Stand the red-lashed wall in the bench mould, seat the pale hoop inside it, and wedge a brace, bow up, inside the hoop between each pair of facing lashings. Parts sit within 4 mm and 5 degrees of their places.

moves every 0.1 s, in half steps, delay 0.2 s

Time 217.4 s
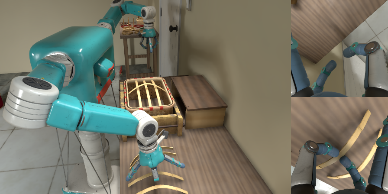C529 R502643378518598502511500401006t500490610i592500612m500510610r408500612e433555354 L502598583500600500401500489021t500517611i596500609m500483611r404500609e454543638

R499466504t500503498i496500503m500494497r505500504
R498448516t500505497i495500503m500493495r504500503
R497436530500500503500i495500503m500492495r503500502
R498430553499500504500t500506496i496500503m500491494r501500501
R496432572499500504500t500507495i495500503m500490493r502500501e520478510
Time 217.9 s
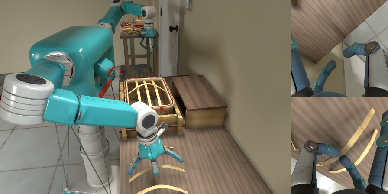C529 R502631383517599502511500401006t500490611i585500617m500509611r414500617e431552354 L502598583500600500401500489021t500517611i596500609m500483611r404500609e454543638

R495438584499500504500r502500501e529476512
R494446588i499500501
R494452591500500503500i498500501r503500502
R495456594500500503500i499500501r504500502
R495458596500500503500i500500499
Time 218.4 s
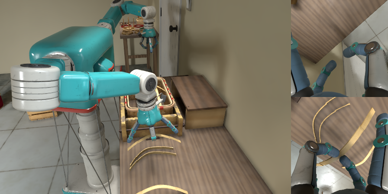C529 R500616406514599501511500401006t500490611i581500620m500509611r417500619e440547357 L502598583500600500401500489021t500517611i596500609m500483611r404500609e454543638

R494462598499500504500e568478536
R492466597i503500498r503500501e570476543
R494468598500500503500e570478547
R493472600502500504500r504500502e571480556
R493474600
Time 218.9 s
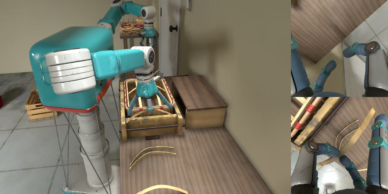C529 R499608431511599501511499401006t500490611i581500620m500509611r422500621e458542368 L502598583500600500401500489021t500517611i596500609m500483611r404500609e454543638

R494474601500500503500
R494476601500500503500
R494480601499500504500
R494482601e553480590
R493484602500500503500e545482594
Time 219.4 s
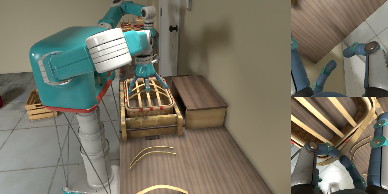C529 R497602458508600500511499401006t500490611i583500619m500509611r425500622e476537389 L502598583500600500401500489021t500517611i596500609m500483611r404500609e454543638

R493488602500500503500e539490594
R493494602500500503500e535496596
R493500600500500503500e529500594
R495510586500500503500e522508584
R495518569500500503500
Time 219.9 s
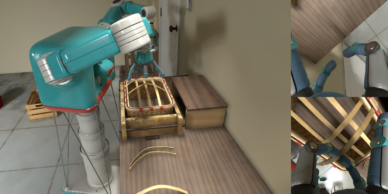C529 R495600486505600500510499401006t500490611i583500619m500509611r425500622e487534415 L502598583500600500401500489021t500517611i596500609m500483611r404500609e454543638

R496522545500500503500
R496520525
R497512510
hold
hold
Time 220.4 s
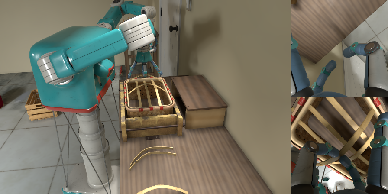C529 R494605498502600500511499401006t500490611i583500619m500509611r425500622e489537427 L502598583500600500401500489021t500517611i596500609m500483611r404500609e454543638

hold
hold
hold
R498498499
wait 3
R497508500500500503500
R497518500499498504500
R499520502
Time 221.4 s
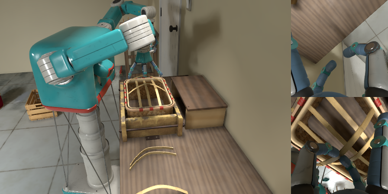C529 R494606498502600500511500401006t500490611i583500619m500509611r425500622e490538427 L502598583500600500401500489021t500517611i596500609m500483611r404500609e454543638

R502514501
R504506501
R506500502501500498500
R504496501501500488500
R503496500502500477500
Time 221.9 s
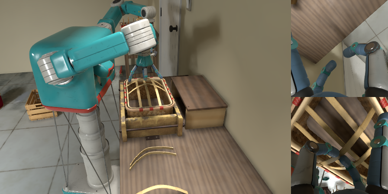C529 R495610498501600500512499401006t500490611i583500619m500509611r425500622e491541428 L502598583500600500401500489021t500517611i596500609m500483611r404500609e454543638

R503496500503500480500m500491494
R506500499502500487500
R504504501501500486500
R502506501500500483500
R496506499501500486500
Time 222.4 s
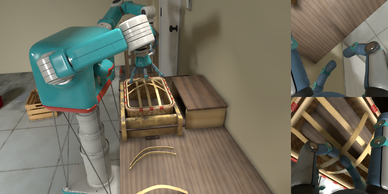C529 R496610498515599502512500401006t500490611i583500619m500510611r424500622e489537428 L502598583500600500401500489021t500517611i596500609m500483611r404500609e454543638

R494506498502502491500
R496504499
R497502500499500502500
R497500500
hold
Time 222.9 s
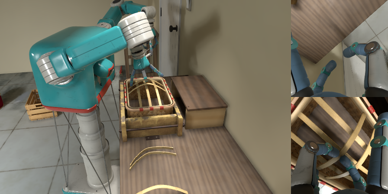C529 R496612498524597502511500401006t500490611i583500619m500510611r423500622e489536429 L502598583500600500401500489021t500517611i596500609m500483611r404500609e454543638

hold
Rt500504498i501500499m500495497
Rt500499500i501500500m500499500r499500500
Rt500498500m500501500r499500500
Rt500497500i501500499m500503500r501500500
Rt500496500m500505500r501500500
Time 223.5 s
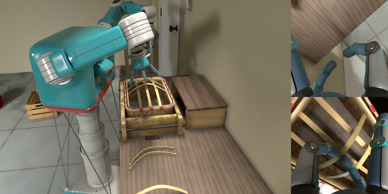C529 R495612498523597502511499401007t500489611i582500619m500510611r423500622e489536429 L502598583500600500401500489021t500517611i596500609m500483611r404500609e454543638

Rt500495500i504500497m500507500r495500497
Ri509500494r488500493
Ri510500492r485500490
Ri509500493r487500492
Rr490500493
